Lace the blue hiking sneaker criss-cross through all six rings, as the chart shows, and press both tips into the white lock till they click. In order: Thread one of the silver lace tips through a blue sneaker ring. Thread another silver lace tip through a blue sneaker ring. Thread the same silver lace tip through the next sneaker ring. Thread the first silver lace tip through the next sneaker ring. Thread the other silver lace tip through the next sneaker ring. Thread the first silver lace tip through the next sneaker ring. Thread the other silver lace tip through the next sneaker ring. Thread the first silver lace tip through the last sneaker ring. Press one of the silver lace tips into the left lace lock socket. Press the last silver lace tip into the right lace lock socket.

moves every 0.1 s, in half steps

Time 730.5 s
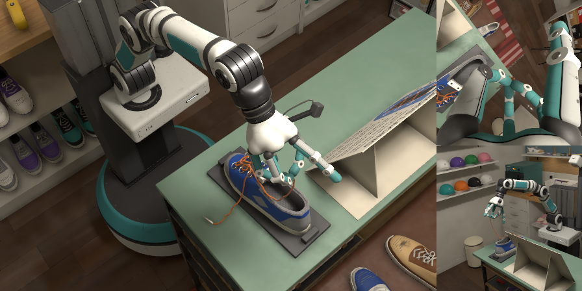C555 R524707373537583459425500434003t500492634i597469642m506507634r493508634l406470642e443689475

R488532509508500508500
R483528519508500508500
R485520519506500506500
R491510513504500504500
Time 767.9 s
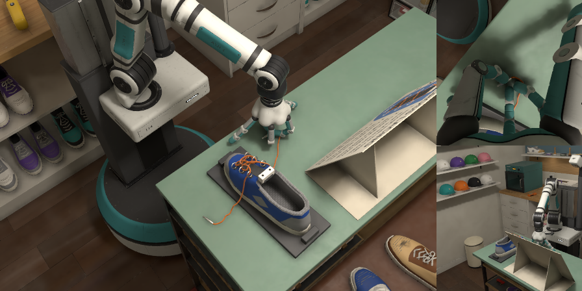C555 R520777455500600500554500416015t500485632i613463629m509513633r491513633l388464630e436679500

R498510500
R498504500l498499498
Rl498499498
Rt500501500m499499500r501498500l496499496
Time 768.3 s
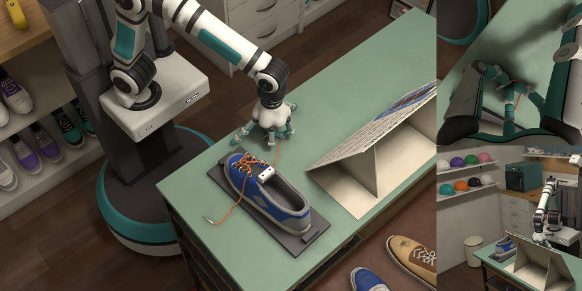C555 R520779455500600501554500416015t500485632i613463629m509513632r491513633l391465633e436679500

Rt500505500m497496500r503496500
Rr503496500
Rt500505500m497496500r503496500
Rt500505500m497496500r503496500
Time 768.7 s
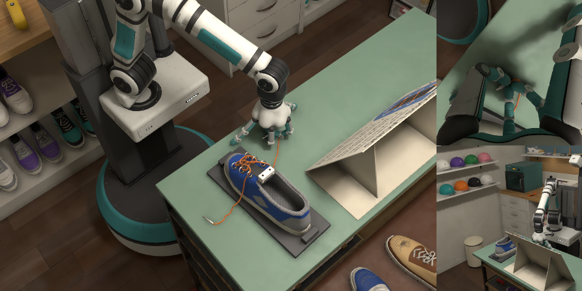C555 R520779455500600501554500416006t500489632i613463629m507509633r493509633l391465633e436679500

Rt500505500m497496500r504495500
Rt500499500m496495500r501500499
Rm496496500
Rt500504498i499500501m497497497r503497497l497499497
